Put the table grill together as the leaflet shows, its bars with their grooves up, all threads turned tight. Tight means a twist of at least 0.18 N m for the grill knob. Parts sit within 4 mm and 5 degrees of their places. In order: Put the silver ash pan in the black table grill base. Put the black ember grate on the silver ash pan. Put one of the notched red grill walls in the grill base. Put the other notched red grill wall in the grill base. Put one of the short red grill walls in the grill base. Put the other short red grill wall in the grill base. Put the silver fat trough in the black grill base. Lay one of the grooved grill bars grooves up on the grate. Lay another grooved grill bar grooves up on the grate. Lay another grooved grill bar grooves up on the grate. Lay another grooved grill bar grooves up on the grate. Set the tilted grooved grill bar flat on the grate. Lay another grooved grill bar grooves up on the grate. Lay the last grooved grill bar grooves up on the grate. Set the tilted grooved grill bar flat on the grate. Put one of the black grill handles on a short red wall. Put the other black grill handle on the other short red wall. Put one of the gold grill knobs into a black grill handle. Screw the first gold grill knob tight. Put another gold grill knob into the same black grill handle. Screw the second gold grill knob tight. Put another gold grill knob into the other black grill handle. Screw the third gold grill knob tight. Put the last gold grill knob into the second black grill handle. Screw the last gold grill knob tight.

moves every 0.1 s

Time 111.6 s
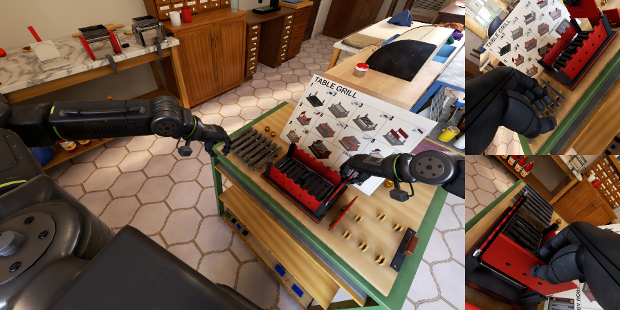C550 R585616327498600508441493581000t513532605i520544606m506545605r492536547l482535543e619547239 L491605344509599505411511456016t513475604i520447605m505446605r492466555l482467550e396553306 E529549

hold
R500500497
R500501498
R500502499
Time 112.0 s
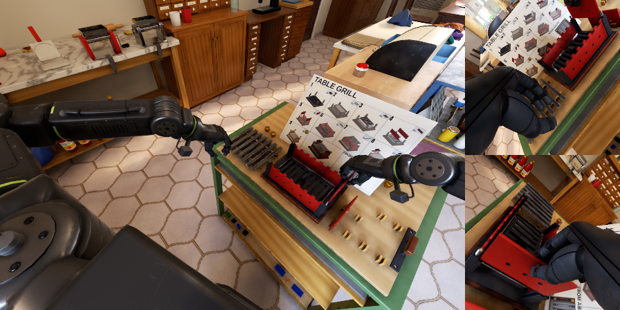C550 R585616327498600508441493581000t513532605i520544606m506545605r492536547l482535543e619547239 L491605344509599505411511456016t513475604i520447605m505446605r492466555l482467550e396553306 E529549

R499501500500499499500
R498500500499498499500
hold
R499499499500499500500
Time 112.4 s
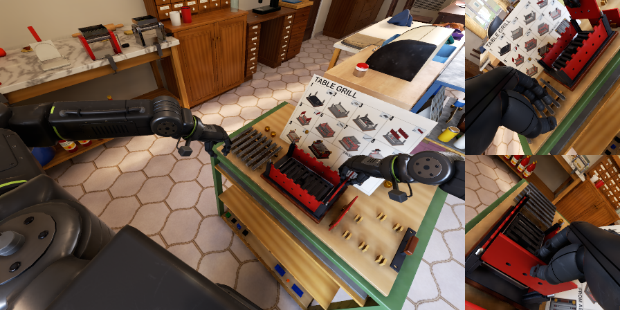C550 R584617327499600507440494580000t513532605i520544606m506545605r492536547l482535543e619548240 L491605344509599505411511456016t513475604i520447605m505446605r492466555l482467550e396553306 E529549

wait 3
R500498499
hold
R500499499
R500500499
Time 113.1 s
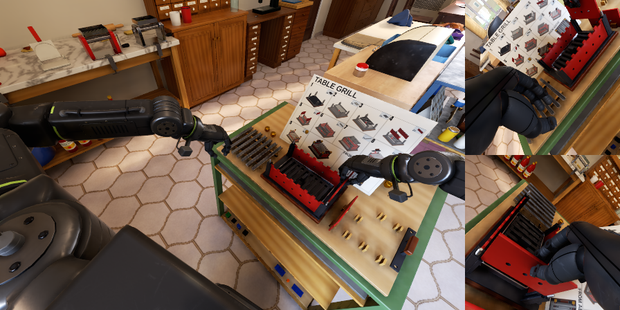C550 R584617327499600507440494580000t513532605i520544606m506545605r492536547l482535543e619548240 L491605344509599505411511456016t513475604i520447605m505446605r492466555l482467550e396553306 E529549

R500502499t504517494i498492497m498492495
R500504498
R500503498
hold
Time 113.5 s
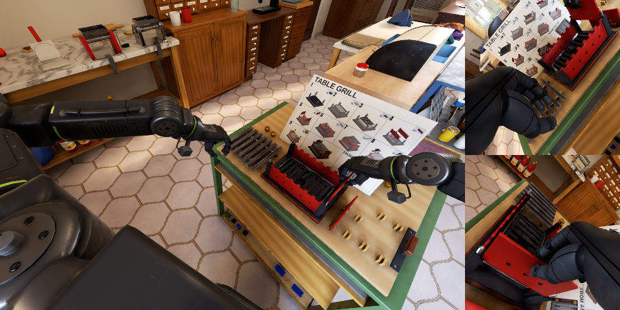C550 R585618327499600507440494580000t513533605i521544606m505545605r492536547l482535543e619549240 L491605344509599505411511456016t513475604i520447605m505446605r492466555l482467550e396553306 E529549

hold
hold
R501503500498499502500
R502507501496499504500
R502512501496499504500
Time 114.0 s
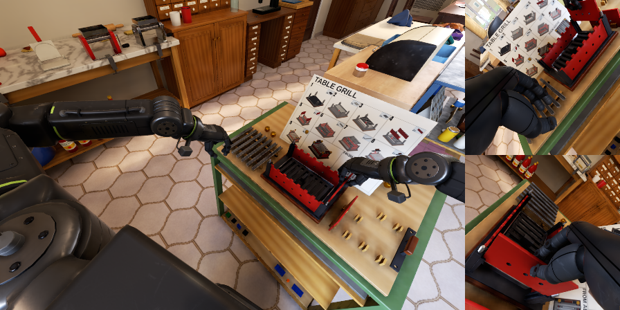C550 R585619327497600505439494579000t513533605i521544606m505545605r492536547l482535543e619551241 L491605344509599505411511456016t513475604i520447605m505446605r492466555l482467550e396553306 E529549

R501515500m500493497
R500519499
R500522498
R499523498e496512507
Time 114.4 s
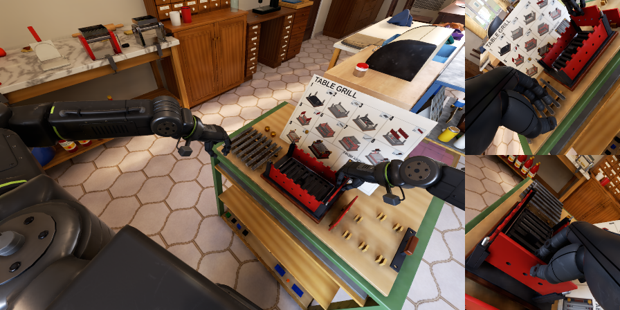C550 R585626327494600503439495579000t513533605i521544606m505546605r492536547l482535543e618556242 L491605344509599505411511456016t513475604i520447605m505446605r492466555l482467550e396553306 E529549

R500521499
R500517499
R500512499
R500508499
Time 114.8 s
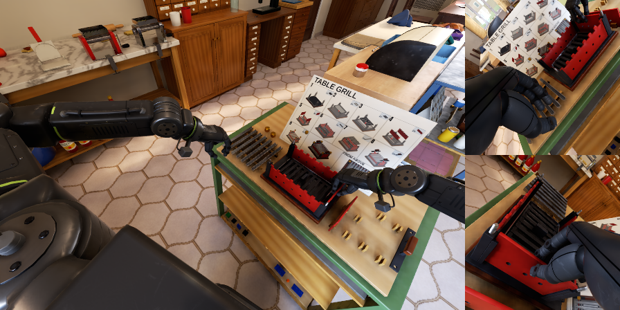C550 R585634327494600503439494579000t513533605i521544606m505546605r492536547l482535543e617560243 L491606344509599505411510456016t513475604i520447605m505446605r492466555l482467550e396553306 E529549

R499505499
hold
R500500498
R500500498
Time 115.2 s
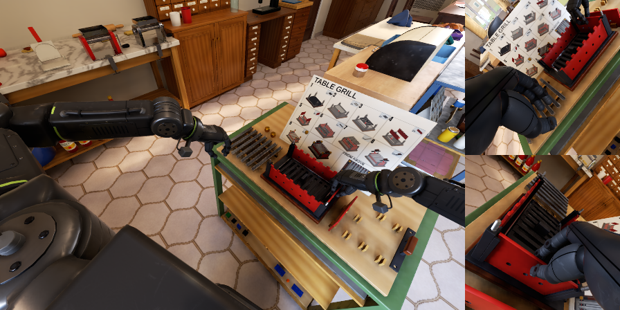C550 R585635328495600503439494579000t513533605i521544606m505546605r492536547l482535543e616561244 L491606344509599505411511456016t513475604i520447605m505446605r492466555l482467550e396553306 E529549

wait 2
Rt502509497i498495498m500496498
Rt501500500i500499500m500499500
Rt500499500i500501500m500501500
R500500499t500499500i500502500m500502500
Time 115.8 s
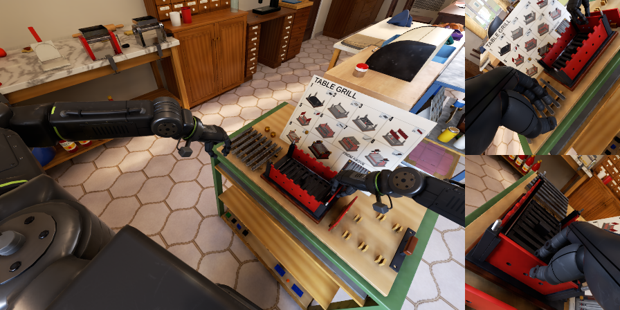C550 R585635327495600503439494579002t513531605i521545606m505547606r492536547l482535543e617561243 L491606344509599505411511456016t513475604i520447605m505446605r492466555l482467550e396553306 E529549

Rt500498500i500503500m500503500
Rt500498500i501507501m500503500
Rt500493499i501513500m500508500r500499503l500499502
Ri500511498l501498503
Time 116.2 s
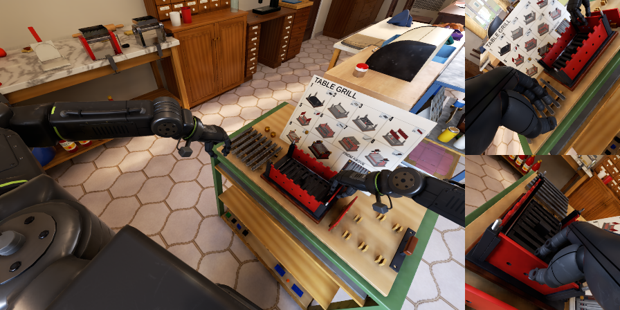C550 R585635327495600503439494579012t513527605i521551607m505552605r492536548l482534544e616561243 L491606344509599505411511456016t513475604i520447605m505446605r492466555l482467550e396553306 E529549

Rt500495499i499509499m500504500r500498506l500499503
Rt500498500i499502499r500499503
Rl500500501
Rr500500502l500500501
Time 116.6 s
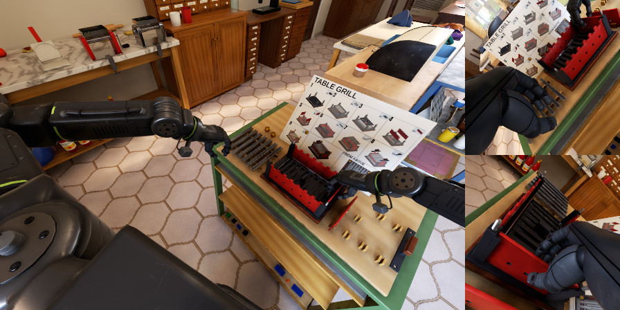C550 R585635327495600503439494579019t513523605i520555606m505555606r492534552l482534546e616561243 L491606344509599505411511456016t513475604i520447605m505446605r492466555l482467550e396553306 E529549

R500491499t500501500l500500501
R500476498l500500501
R502466492502499497500r500500502l500500501
R505465483505497491500l501499503e510467483 Le500500501
